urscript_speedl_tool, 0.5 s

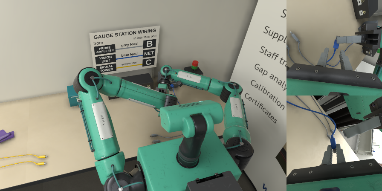R 130 947 948, -16 54 -82, -25 -83 -50, 12. L 147 918 897, 3 80 60, 37 -56 74, 32. Base. Camera 1927, 2 67 74, 100 -3 0

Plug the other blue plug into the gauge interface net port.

speedl(in_tool([-0.003, 0.002, 0.002, 0.00, 0.00, 0.00]), a=5) # right
rq_move(255) # right
speedl(in_tool([0.002, -0.001, 0.000, 0.00, 0.00, 0.00]), a=5) # left
rq_move(181) # left
set_base([0.000, 0.000, 0.000])
